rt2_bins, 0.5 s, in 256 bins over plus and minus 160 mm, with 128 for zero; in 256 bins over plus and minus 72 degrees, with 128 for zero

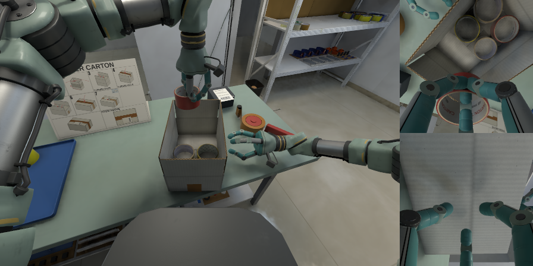R 486 -123 102, 1 100 0, 50 -1 87, 44, tips 0 -30 147, 26 15 146, -26 15 147. L 536 15 269, 0 0 -100, -97 26 0, 0, tips 0 7 144, 7 -1 143, -8 -5 145. Base. Head 0 46. Camera 107 -2 551, 69 0 -72, 0 -100 0

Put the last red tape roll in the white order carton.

0 128 128 128 128 128 128 176 128 128 128 128 128 128 128 128 128 126 127 78 129 124 137 226 127 129 129 128 128 129 129 128 127 128 128 128 128 128
